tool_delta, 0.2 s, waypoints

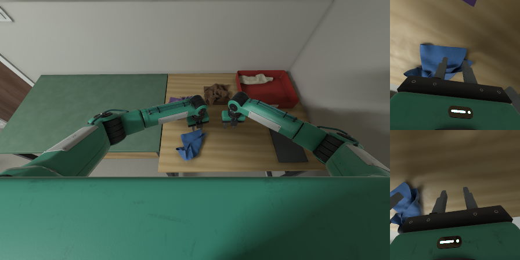R 192 733 442, 0 100 0, 100 0 0, 40. L 12 755 441, -1 100 -1, 96 1 27, 36. Base. Head 0 60. Camera 816, 0 87 50, 100 0 0

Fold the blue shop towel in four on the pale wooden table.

R500500500 L500499500 B500500500 E500500
